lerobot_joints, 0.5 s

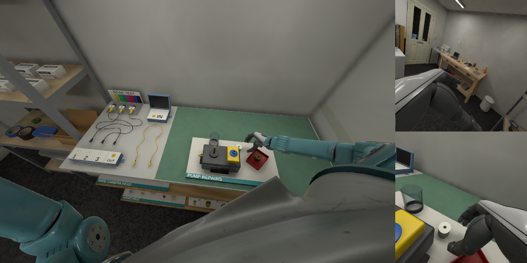R joints -2 62 -38 74 17 -6 90, 372 -489 888, 21 35 -92, 85 -52 -1, 52, tips 15 13 124, 21 80 126, 4 81 125. L joints 31 -9 4 137 114 99 -100, 408 409 1358, 79 38 -48, 43 -90 0, 96, tips 15 12 123, 21 -106 124, 4 -106 125. Torso joints 521. Base. Head -26 51. Camera 87 -33 1572, 57 -28 -78, -44 -90 0
{"right_j1.pos": -1.7, "right_j2.pos": 61.6, "right_j3.pos": -38.2, "right_j4.pos": 73.8, "right_j5.pos": 17.2, "right_j6.pos": -5.6, "right_j7.pos": 89.5, "right_grip.pos": 55, "right_thumb_x.pos": 14.5, "right_thumb_y.pos": 13.0, "right_thumb_z.pos": 124.3, "right_index_x.pos": 20.8, "right_index_y.pos": 80.2, "right_index_z.pos": 125.6, "right_middle_x.pos": 3.8, "right_middle_y.pos": 80.6, "right_middle_z.pos": 125.4, "left_j1.pos": 31.3, "left_j2.pos": -9.3, "left_j3.pos": 4.0, "left_j4.pos": 137.0, "left_j5.pos": 113.7, "left_j6.pos": 98.5, "left_j7.pos": -100.0, "left_grip.pos": 100, "left_thumb_x.pos": 15.1, "left_thumb_y.pos": 12.0, "left_thumb_z.pos": 123.1, "left_index_x.pos": 21.2, "left_index_y.pos": -105.6, "left_index_z.pos": 124.3, "left_middle_x.pos": 4.1, "left_middle_y.pos": -106.2, "left_middle_z.pos": 125.3, "t1.pos": 520.8, "forward.pos": 0.0, "left.pos": 0.0, "turn_left.pos": 0.0, "pan.pos": -26.1, "tilt.pos": 50.8}

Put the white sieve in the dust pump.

{"right_j1.pos": 28.1, "right_j2.pos": 61.2, "right_j3.pos": -78.2, "right_j4.pos": 57.6, "right_j5.pos": 17.6, "right_j6.pos": 14.2, "right_j7.pos": 93.8, "right_grip.pos": 55, "right_thumb_x.pos": 14.7, "right_thumb_y.pos": 12.8, "right_thumb_z.pos": 124.3, "right_index_x.pos": 20.8, "right_index_y.pos": 80.4, "right_index_z.pos": 125.6, "right_middle_x.pos": 3.8, "right_middle_y.pos": 80.9, "right_middle_z.pos": 125.3, "left_j1.pos": 31.3, "left_j2.pos": -9.3, "left_j3.pos": 4.0, "left_j4.pos": 137.0, "left_j5.pos": 113.7, "left_j6.pos": 98.5, "left_j7.pos": -100.0, "left_grip.pos": 100, "left_thumb_x.pos": 15.1, "left_thumb_y.pos": 11.9, "left_thumb_z.pos": 123.1, "left_index_x.pos": 21.2, "left_index_y.pos": -105.6, "left_index_z.pos": 124.3, "left_middle_x.pos": 4.1, "left_middle_y.pos": -106.1, "left_middle_z.pos": 125.3, "t1.pos": 520.8, "forward.pos": 0.0, "left.pos": 0.0, "turn_left.pos": 0.0, "pan.pos": -26.0, "tilt.pos": 50.8}
